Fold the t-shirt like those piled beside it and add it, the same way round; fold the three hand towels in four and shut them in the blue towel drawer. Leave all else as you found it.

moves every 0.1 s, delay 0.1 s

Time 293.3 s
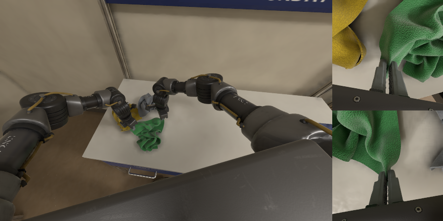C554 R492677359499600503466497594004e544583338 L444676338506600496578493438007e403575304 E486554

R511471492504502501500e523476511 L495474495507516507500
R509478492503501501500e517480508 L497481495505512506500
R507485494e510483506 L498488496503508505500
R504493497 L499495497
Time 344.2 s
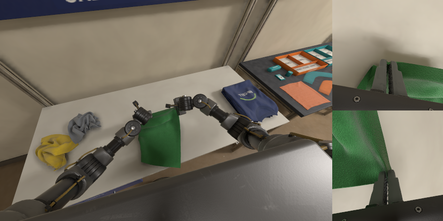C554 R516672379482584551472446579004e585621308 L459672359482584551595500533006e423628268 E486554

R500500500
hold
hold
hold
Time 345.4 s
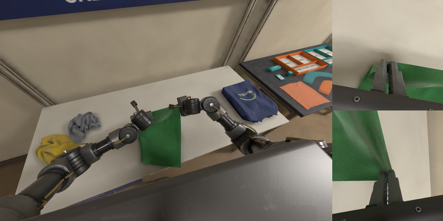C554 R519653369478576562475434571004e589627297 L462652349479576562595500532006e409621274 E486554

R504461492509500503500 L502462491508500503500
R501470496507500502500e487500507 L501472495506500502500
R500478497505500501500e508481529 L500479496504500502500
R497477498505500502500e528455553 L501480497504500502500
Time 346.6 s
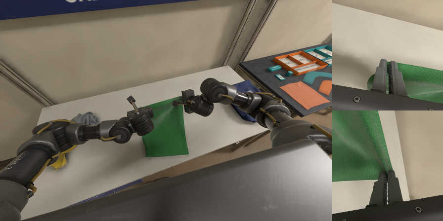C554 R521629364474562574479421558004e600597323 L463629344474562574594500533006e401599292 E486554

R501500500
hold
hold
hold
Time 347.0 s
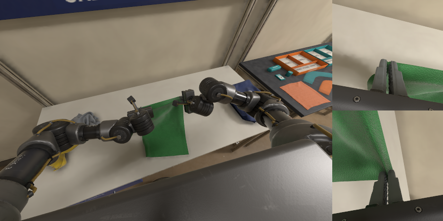C554 R521629364474562574480421558004e598597324 L463629344474562574594500533006e401599292 E486554

hold
hold
hold
hold
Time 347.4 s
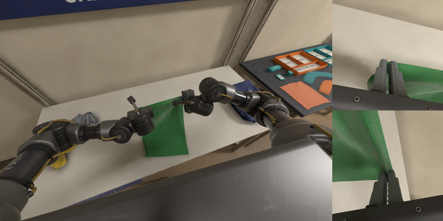C554 R521629364474562574480421558004e598597324 L463629344474562574594500533006e401599292 E486554

hold
hold
hold
R499494502501500500500e501488509 L499495502501500500500
R498487505503500501500e499470518 L498488504502500501500
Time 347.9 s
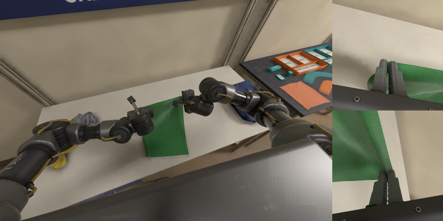C554 R521629364474562574480421558004e598597324 L463629344474562574594500533006e401599292 E486554

R496476509505500501500e495445532 L496476509504500501500
R496467512506500502500e489428536 L495467512506500502500
R495457515507500502500e482416536 L494457515507500502500
R496454516507500502500e481419525 L495454515508500503500
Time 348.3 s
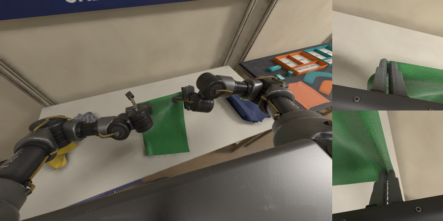C554 R519621367473557578481418553004e596579334 L462621347473558577595500533006e400594294 E486554

R496450516508500502500e482423518 L495450514508500503500
R497450514508501503500e482431510 L495450513509500503500
R496449513508501503500e483433504 L496449513509499503500e499475511
R496449513508500503500e486433499 L496448512509499503500e499474511
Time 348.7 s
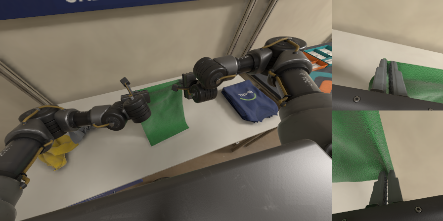C554 R518603373471548583484412545004e590550342 L460603353472548583595500532006e399585299 E486554

R496452512508500502500e489439494 L496452510507500503500
R497455510507500502500e492447491 L496455509507500503500
R498465507506500502500e496460491 L497466507506500502500
R499476504504500502500e498474493 L499477504
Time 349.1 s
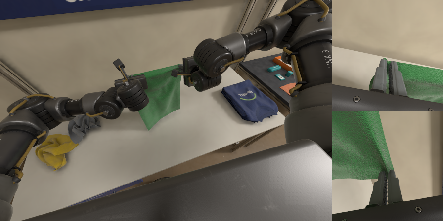C554 R516584377470538587487407536004e585526340 L459584357470538587595500533006e399576302 E486554

R500489502e499488496 L500488502502500501500
R500496501501500500500
hold
hold
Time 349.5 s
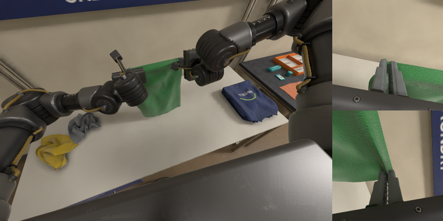C554 R516578379469534589489406533004e585519338 L458578359469534589595500532006e399572303 E486554

R500499500 L499500499
hold
hold
hold
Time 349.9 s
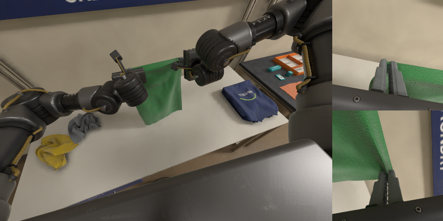C554 R516578379469534589488406532004e585519338 L458578358469534589595500532006e399572303 E486554

hold
hold
hold
hold
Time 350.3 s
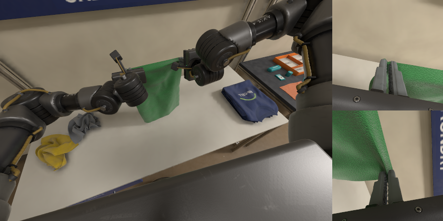C554 R516578378469534589488406532004e585519338 L458578358469534589595500532006e399572303 E486554

hold
hold
B498500500
B491500500
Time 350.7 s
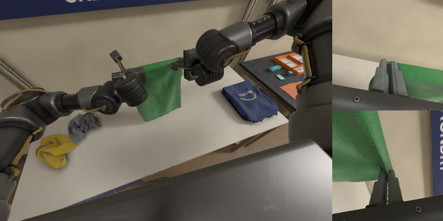C554 R516578379469534589488406532004e585519338 L458578358469534589595500532006e399572303 E486554

B480500500
B469500500
B459500500
B450500500
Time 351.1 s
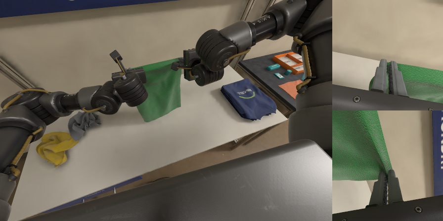C554 R516579378469535588488406533004e585519336 L458579358469535589595500532006e400572301 E486554

B443500500
B438500500
B434500500
B431500500
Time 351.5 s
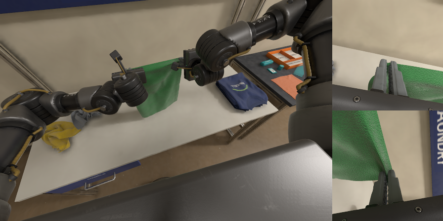C554 R516578378469534589488406532004e585519338 L458578358469534589595500532006e399572303 E486554

B430500500
B429500500
B433500501
B437500501
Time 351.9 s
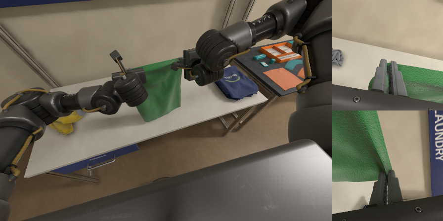C554 R516578379469534589489406532004e585519338 L458578359469534589595500532006e399572303 E486554

B443500500
B451500500
B459500500
B470500500
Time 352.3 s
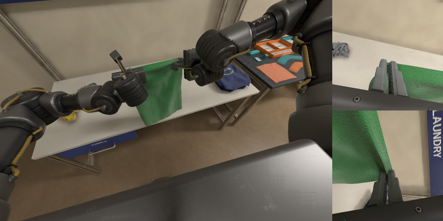C554 R516578379469534589488406532004e585519339 L458578359469534589595500532006e399572304 E486554

B480500500
B490500500
hold
hold
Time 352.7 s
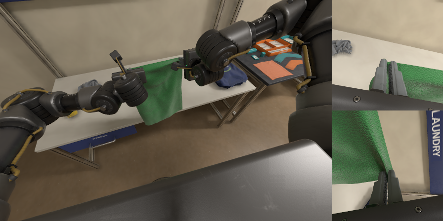C554 R516578379469534589489406532004e585519339 L458578359469534589595500532006e399572304 E486554

hold
hold
hold
hold
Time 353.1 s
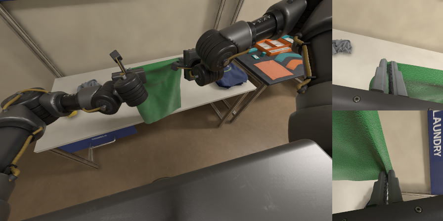C554 R516578378469535589488406533004e585519338 L458578358469534589595500532006e399572303 E486554

hold
hold
hold
hold
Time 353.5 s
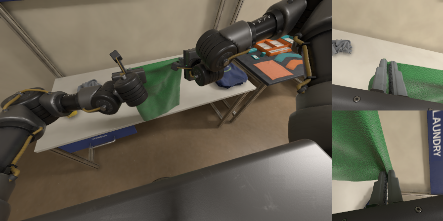C554 R516578378469534589488406532004e585519338 L458578358469534589595500532006e399572303 E486554

hold
hold
R500504499500500500500 L500504499499500500500
R500511500498500499500e499502501 L500511500498500499500
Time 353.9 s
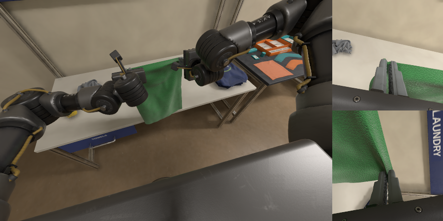C554 R516578379469534589488406532004e585519338 L458578359469534589595500532006e399572303 E486554

R500522500497500499500e502511503 L500522500496500499500
R500530500495500498500 L500531500495500498500
R501542499493500498500 L500542499493500498500
R501549498492500497500 L500549499492500497500
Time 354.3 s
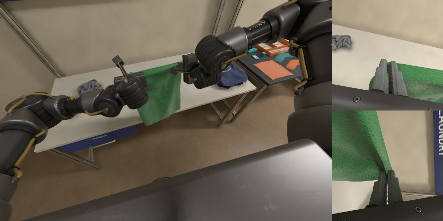C554 R516585378470538587487408536004e585523339 L458585358470539587595500532006e399576302 E486554

R502553498491500497500 L500553499491500497500
R501554498491500497500e512538502 L500554498491500497500
R501554498491500497500 L500554498491500497500
R500554497491500497500 L500553498491500497500
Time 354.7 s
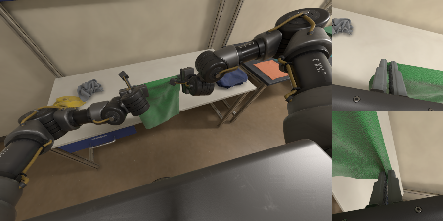C554 R516605378472549582484413546004e590538341 L458605358472550582595500532006e399588297 E486554

R501554497491500497500 L500554498491500497500
R501554498491500497500e501530500 L501554498491500497500
R501554498490500497500e496525501 L501554498491500497500
R501552498491500497500e494523502 L501552498492500497500
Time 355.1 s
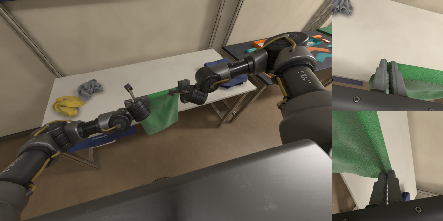C554 R516626377474559576480420556004e591551341 L458626358474560575595500533006e401602289 E486554

R501547497492500498500e494522500 L500546498493500497500
R501539497493500498500e495518501 L500538498494500498500
R501528498495500499500e494512500 L500527498495500498500
R501518499496500499500e496508500 L501517499
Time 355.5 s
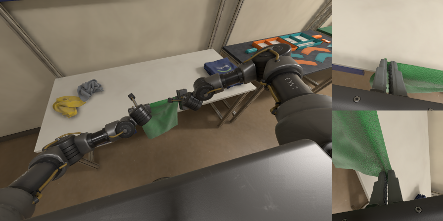C554 R516644377477568569478427564004e589560341 L459645357476569569594500533006e405613281 E486554

R500508499 L500507499
hold
R500500500 L499500500499500500500
hold
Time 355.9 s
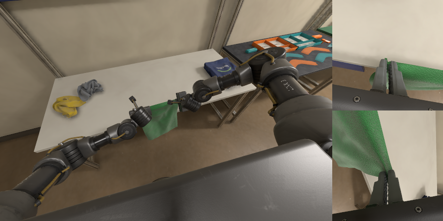C554 R516649376477571567477429567004e587562341 L459649357477570567594500533006e406616279 E486554

hold
hold
hold
hold
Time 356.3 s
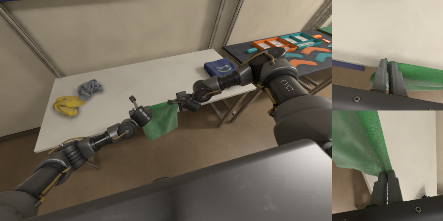C554 R516649377477571567477429567004e587562341 L459649357477571566595500533006e407617278 E486554

hold
hold
hold
hold
